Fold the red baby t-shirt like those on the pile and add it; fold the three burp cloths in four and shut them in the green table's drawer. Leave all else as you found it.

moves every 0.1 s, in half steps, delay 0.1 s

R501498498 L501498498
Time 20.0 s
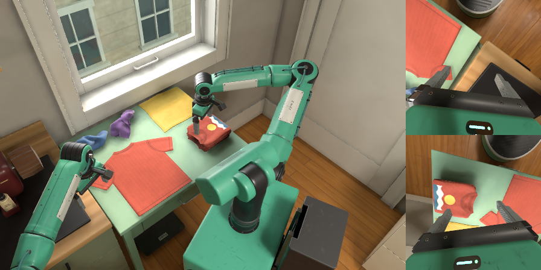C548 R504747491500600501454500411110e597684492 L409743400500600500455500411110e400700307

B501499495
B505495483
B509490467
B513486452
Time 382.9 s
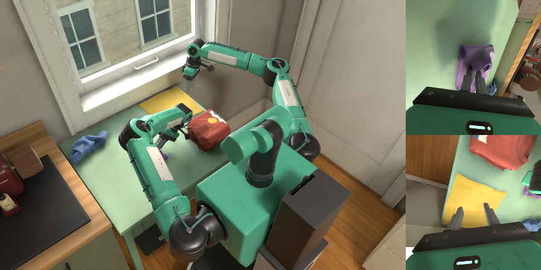C548 R486754556484598486468482407049e580704526 L447784481440562449455421458018e446705434

L500492497
L510494506501500498500
L523496516503500497500
L527496520504500495500
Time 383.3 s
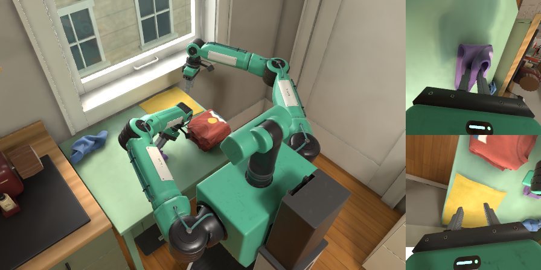C548 R486753556484598486468482407049e580704526 L449783482440562449454422458018e447705434

L526496519508500494500
L520494514509500492500
L515492510509500489500
L514484509513500485500
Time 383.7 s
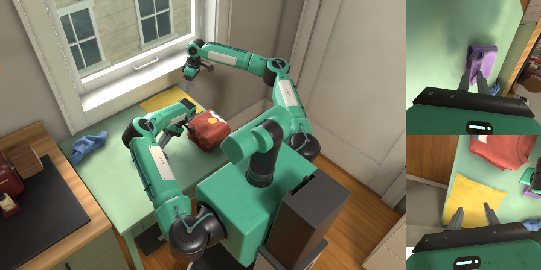C548 R486754556484598486468482407049e580704526 L454782486444568453450427454018e449705435

L512476507517500480503
L509468505521500475500
L506468502522500474506
L498470496522500474500
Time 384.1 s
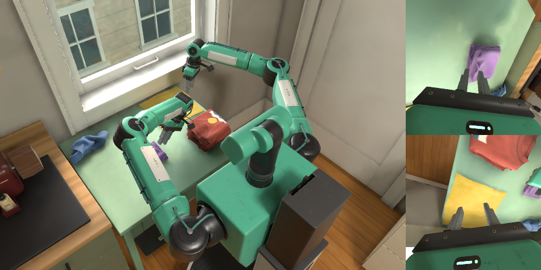C548 R486754556484598486468482407049e580704526 L456777488455581463440442445027e443700431

L492476491522500474506
L484478484521498475500
L477480478521498475507
L472484471519500477500
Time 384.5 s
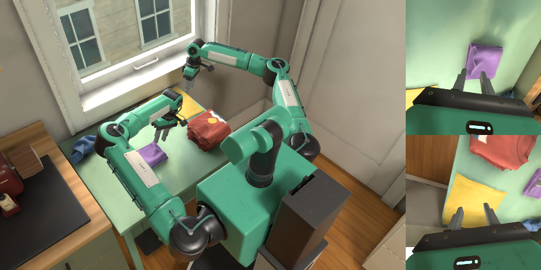C548 R486754556484598486468482407049e580705526 L454772486472593477431464437040e430696420

L469486469518500479500
L478492479512500486500
Le489498485
hold
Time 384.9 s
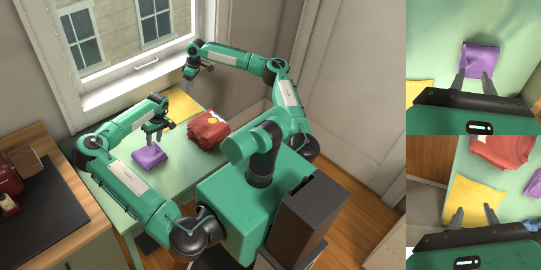C548 R486753556484598486468482407049e581705526 L449770482484598487428480434040e417696407

L501498498
L499500492501500498510
L494508466506500492500
L489516444513500485515
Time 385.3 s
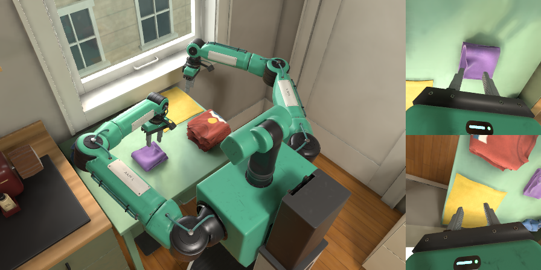C548 R486754556484598486468482407049e581704526 L449770481485598488427481434050e417695407

L489524444514500483500
L493528458512500486500
L500536479508500491500
L504542493506500492500
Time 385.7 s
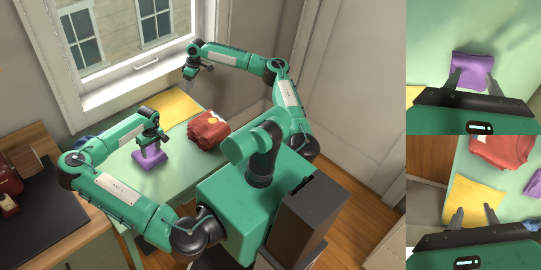C548 R486753556484598486468482407049e581704526 L447776471496600497426495433060e407699393

L503542497505500494500
L503536497504500495506
L503526500
L504518501500500500504
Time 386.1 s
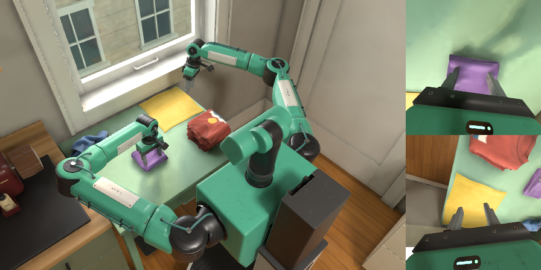C548 R486754556484598486468482407049e581705526 L448785470500600500426500433066e405705391

R501498498 L504512501
L504508501
hold
L503506497
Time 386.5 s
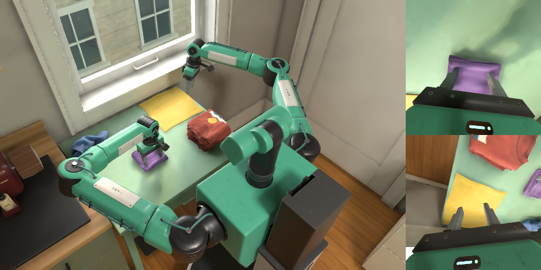C548 R486753556484598486468482407049e580704526 L448786471500600500426500433069e405706392

L502506488
L502506476
L502506454
L500506438e481494458
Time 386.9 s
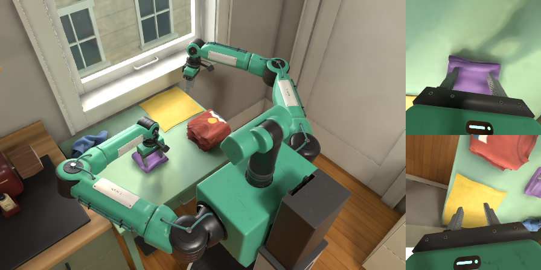C548 R486754556484598486468482407049e580705526 L449786468500600501426500433069e404706390

L498506421498502499500
L498506412
L497508404497502500500
L498508402
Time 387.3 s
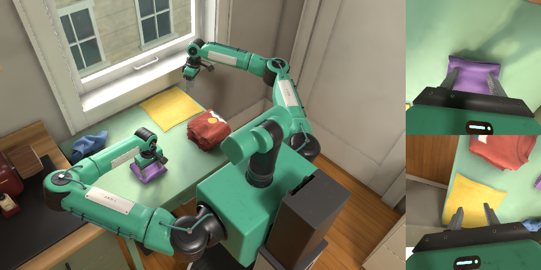C548 R486754556484598486468482407049e580705526 L448786452500600501425501434069e400705378

L500506401497502500500
L500508406
L500508416e489500436
L499508429497502500500
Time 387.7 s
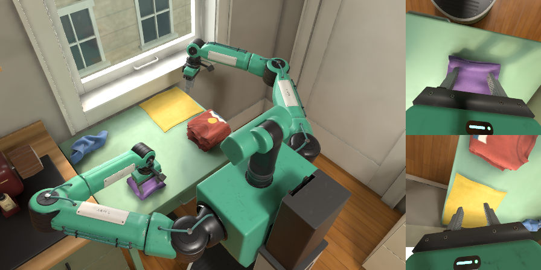C548 R486753556484598486468482407049e580705526 L448786433500600501424501435069e396705362

L501508446
L501506462
L499508479
L501506490
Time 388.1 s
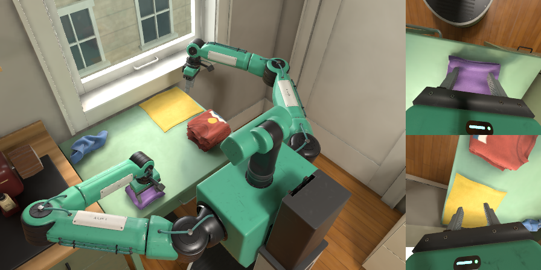C548 R486753556484598486468482407049e580705526 L448786424500600501424500436069e395705352

L499498494
L498490496
L498472499
L497454500500500500500
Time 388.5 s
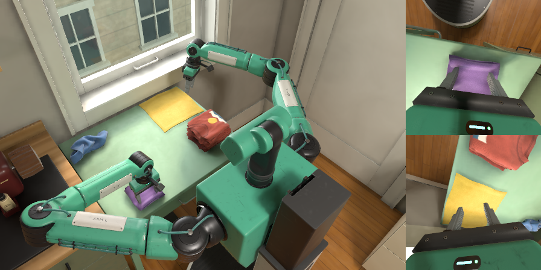C548 R486754556484598486468482407049e580705526 L448784423500600500424500436070e395704351

L495436503
L496432505e507464495
L497456503
L502484501
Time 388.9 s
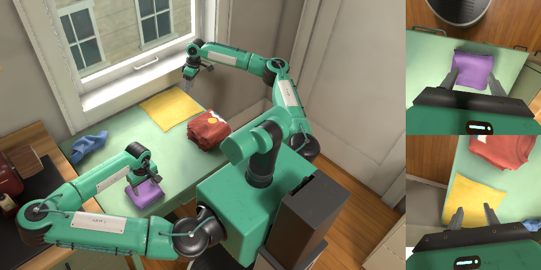C548 R486753556484598486468482407049e580705526 L447772424500600500424500435070e395698349

hold
hold
hold
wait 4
L484514523500500500485
